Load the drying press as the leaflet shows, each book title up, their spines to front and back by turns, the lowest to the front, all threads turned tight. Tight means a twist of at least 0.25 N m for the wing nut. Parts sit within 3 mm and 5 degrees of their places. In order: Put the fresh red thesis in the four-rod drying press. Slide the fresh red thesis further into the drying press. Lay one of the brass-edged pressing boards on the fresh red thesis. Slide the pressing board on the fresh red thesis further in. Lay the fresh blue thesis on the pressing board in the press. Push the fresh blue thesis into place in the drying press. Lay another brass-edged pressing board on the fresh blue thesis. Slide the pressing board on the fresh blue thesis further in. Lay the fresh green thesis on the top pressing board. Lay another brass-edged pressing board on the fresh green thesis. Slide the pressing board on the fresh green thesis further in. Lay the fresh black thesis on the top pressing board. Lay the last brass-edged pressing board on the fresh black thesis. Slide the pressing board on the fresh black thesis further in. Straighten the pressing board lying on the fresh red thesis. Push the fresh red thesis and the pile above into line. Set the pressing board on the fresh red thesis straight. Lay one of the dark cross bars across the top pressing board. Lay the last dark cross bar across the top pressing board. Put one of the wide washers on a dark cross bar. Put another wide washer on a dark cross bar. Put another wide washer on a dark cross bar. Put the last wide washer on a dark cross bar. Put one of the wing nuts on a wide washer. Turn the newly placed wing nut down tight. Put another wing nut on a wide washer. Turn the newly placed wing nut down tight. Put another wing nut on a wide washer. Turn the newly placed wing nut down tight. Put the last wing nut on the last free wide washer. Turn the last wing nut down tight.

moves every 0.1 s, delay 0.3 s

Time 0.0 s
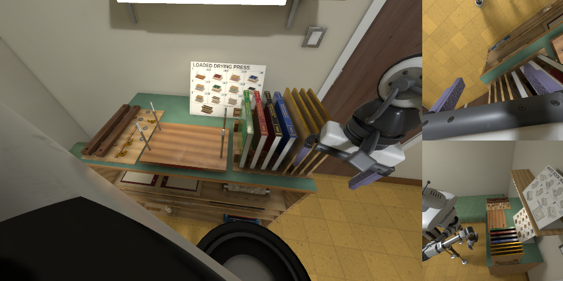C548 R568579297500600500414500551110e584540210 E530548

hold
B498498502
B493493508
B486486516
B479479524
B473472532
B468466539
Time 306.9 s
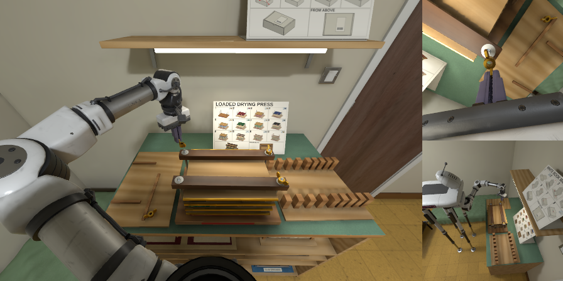C539 R468593368501600499430501429003e427544288 E500539

R504503497e497508502
R503503497e496511502
R502504498e497510502
R501505499
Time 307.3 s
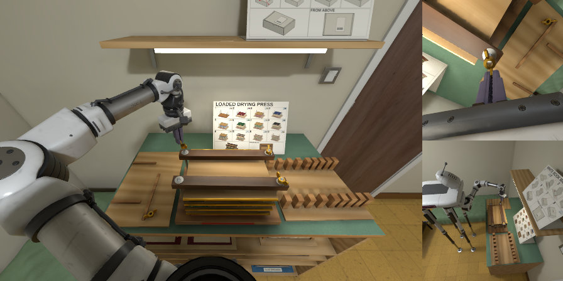C539 R469594367501600500430501429003e427545288 E500539

R500505500
R500505500
R500506500
R500506500
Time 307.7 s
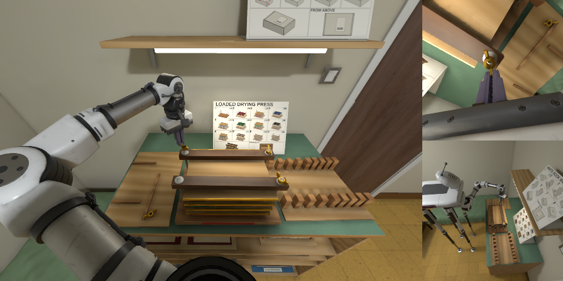C539 R470596366501600499430501429003e426548288 E500539

R500506500
R500505500
R500504500
hold
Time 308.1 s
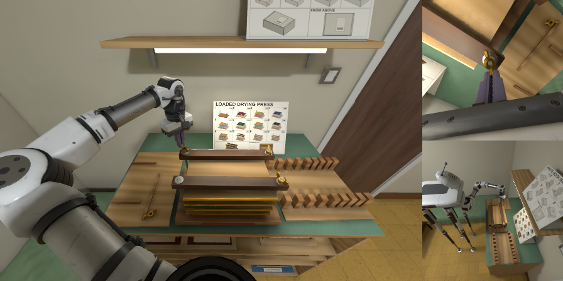C539 R470598366501600499430501429003e425550288 E500539

R500503500
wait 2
R501503501500508500500
R502503502500516500500
R503503503500520500500
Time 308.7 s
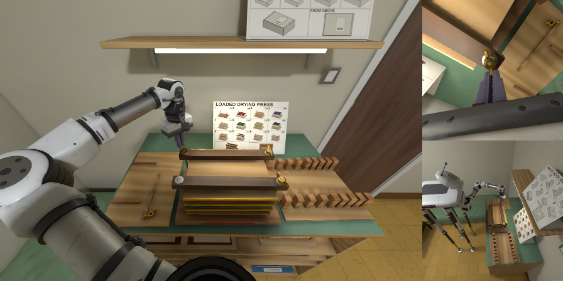C539 R470599366501600500430501429003e425550289 E500539

R503503502500520500500e501503504
R504503502500520500500
R504503502500520500500
R504503502500521500500
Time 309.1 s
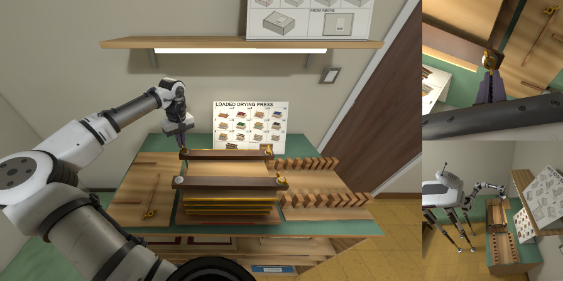C539 R471599367501600499417501445003e425552290 E500539

R504503502500520500500
R504503501500520500500
R504503501500520500500
R504503501499521500500e501503503
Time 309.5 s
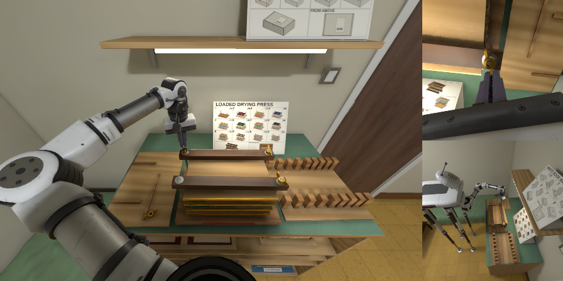C539 R472599368501600499405501470003e426554292 E500539

R504503500500521500500
R504503500500520500500
R504503500499520500500
R504503500500520500500
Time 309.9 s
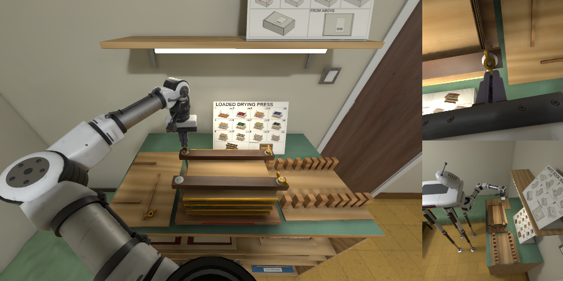C539 R474599368501600499400501497003e426555293 E500539

R503503500500519500540
R502503500500513500540
R501503500500506500540
R500503500500501501540
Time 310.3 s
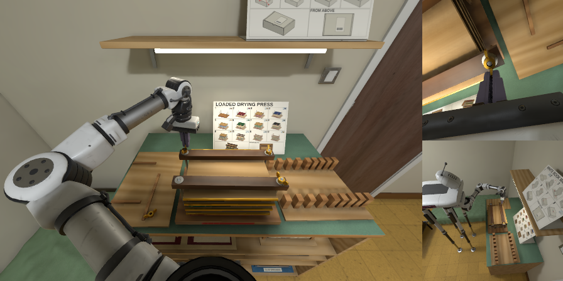C539 R475599368500600499403501525003e426557295 E500539

R500502501500500500540e501496500
R500499500500500500536e501496500
hold
hold
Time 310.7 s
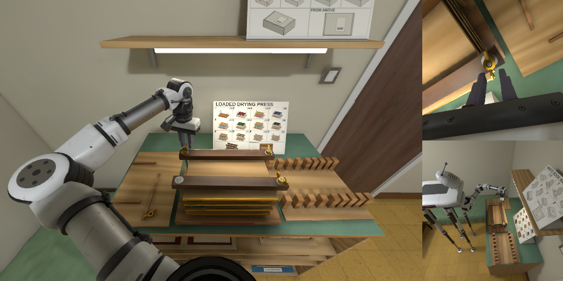C539 R476600368500600499405500532032e426558295 E500539

hold
hold
hold
hold
R508506498500497500500
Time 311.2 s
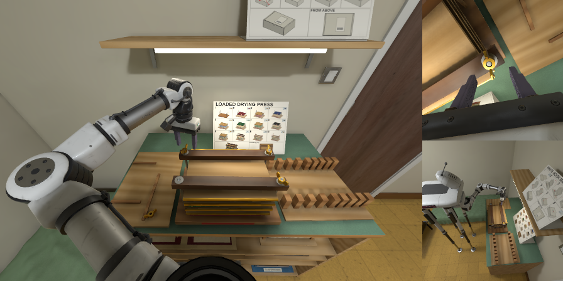C539 R476599368500600499405500532060e426558295 E500539

R517510497500495500500
R526508497500493500500
R529503497500493500500e509495511
R525500487500493500500
R517499475500493500500
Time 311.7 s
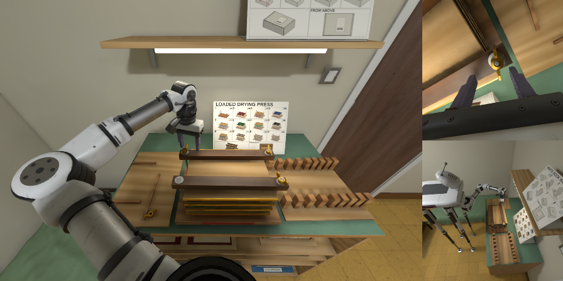C539 R480602367500600499404500528060e427558296 E500539

R501499469500493499500
R486499472500493499500
R474500485500493500500e486499475
R471500501500493500500e492498484
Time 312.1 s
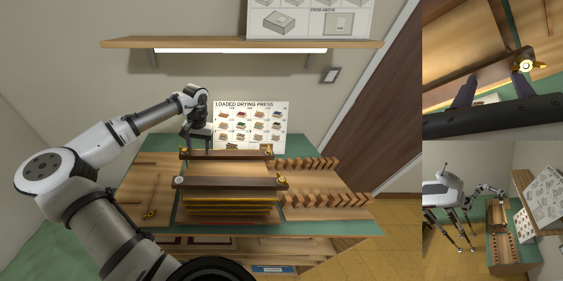C539 R489602360500600499402500518061e428556297 E500539

R476500520499493500500
R486500532499493500500
R502501536500493500500
R516501531501493501500
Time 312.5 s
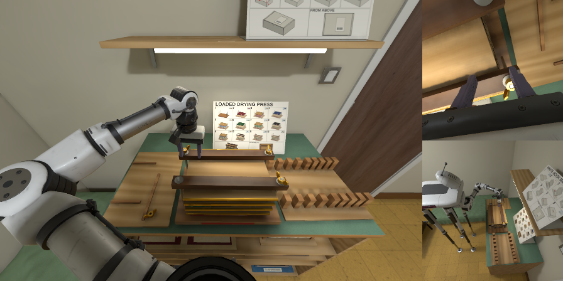C539 R479602357501600499400501509060e423556288 E500539

R526500515501493501500e516495522
R529499498500493500500e510492511
R522499481500494499500e500493497
R512499471500494500500
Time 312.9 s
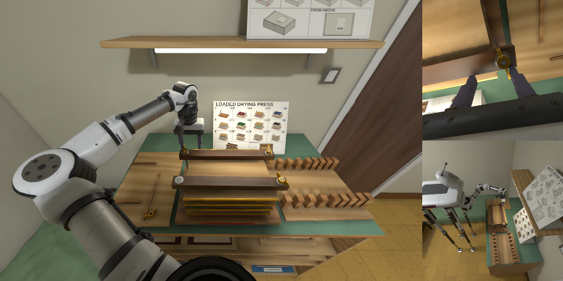C539 R481602369500600499400500499061e428557296 E500539

R495500469500493500500
R482500476500493500500
R472500493500493500500
R470500510500493500500
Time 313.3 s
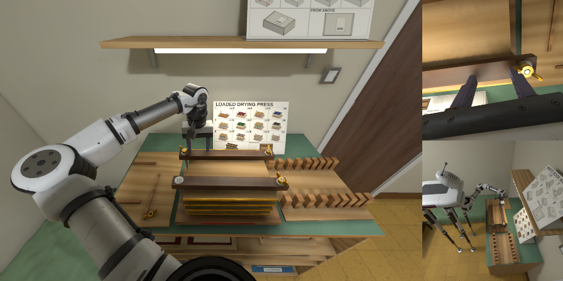C539 R489602361500600499401500490060e429554297 E500539

R477501526499492500500e504499506
R489501534499493500500
R506500534500493500500
R520500525501493500500
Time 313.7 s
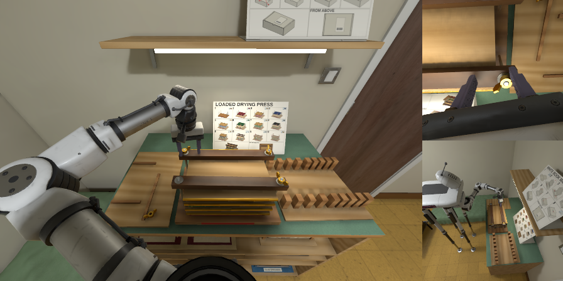C539 R478602360501600499402501480060e424556289 E500539

R528500507501493501500
R528499490501494501500e506493505
R519499476500494500500e497492492
R506499469500493499500e489494481
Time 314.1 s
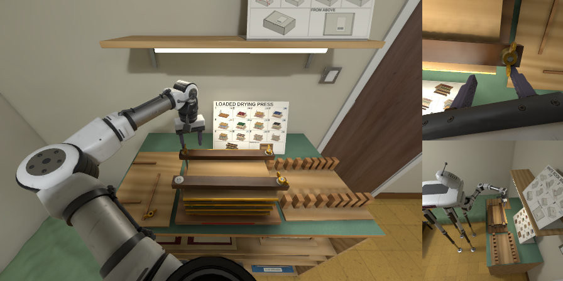C539 R482602372501600499405501470061e429555298 E500539

R490500472500493499500
R477500483500493500500
R470501501499493500500
R470501517499492500500
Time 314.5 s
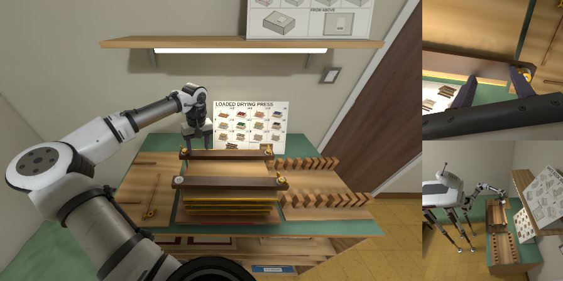C539 R488602362501600499408500461060e429552296 E500539

R479501530500493500500e506500511
R493500535500493500500
R511500529500493500500
R524500517500493500500
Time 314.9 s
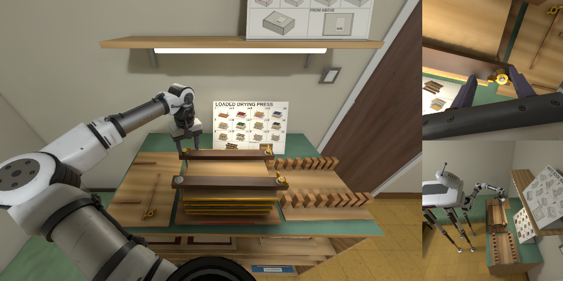C539 R477602364501600499412501452060e425554291 E500539

R529499499501494501500
R527499484501494500500e503491499
R515500473501493500500
R501500470500493499500
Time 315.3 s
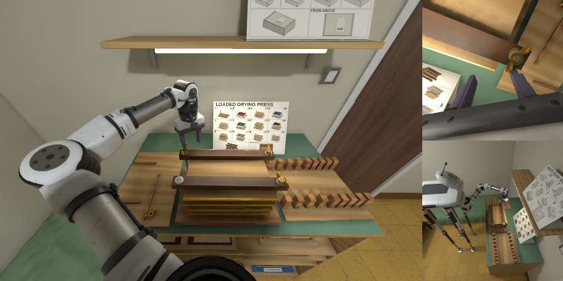C539 R482602374501600498417500444061e430554299 E500539

R484500477500493500500
R472500489500493500500
R467500506499493500500
R469500517499493500500
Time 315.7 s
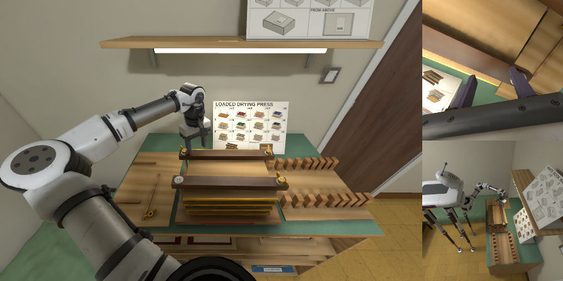C539 R486602364501600500423501437060e429551295 E500539

R480500508e499498497
R492501491500498501500
R500500486
hold
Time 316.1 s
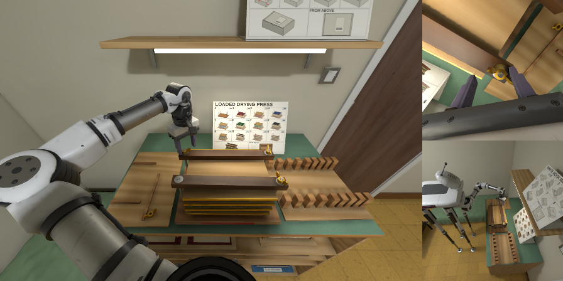C539 R475602366502600499429501429060e425552291 E500539

hold
hold
hold
R500500500500500500497
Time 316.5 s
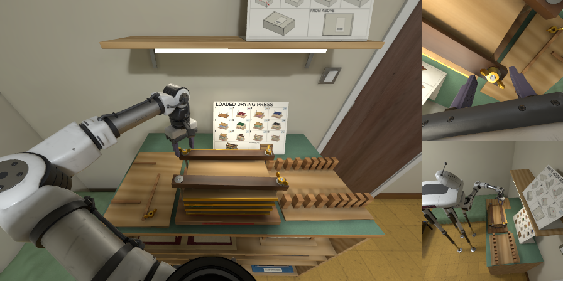C539 R474602362501600500430500429060e424551287 E500539

R500500500
hold
hold
R500500500500500500497
